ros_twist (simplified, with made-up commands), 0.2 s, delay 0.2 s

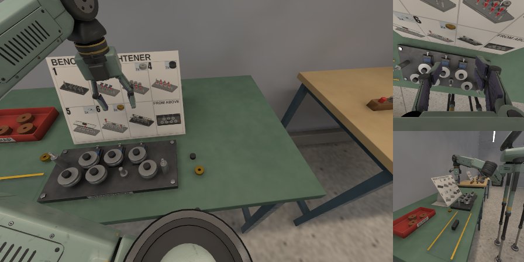R 643 177 189, 0 0 -100, 18 -98 0, 68. Base. Head -7 49. Camera 234 -9 496, 66 -8 -75, -12 -99 0

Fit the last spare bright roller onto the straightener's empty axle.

twist: {linear: {x: 0.000, y: 0.000, z: 0.000}, angular: {x: 0.00, y: 0.00, z: 0.00}}
gripper: {position: 0.068}
cmd_vel: {linear: {x: 0.000, y: -0.154}, angular: {z: 0.00}}
head: {pan: 0.00, tilt: 0.00}
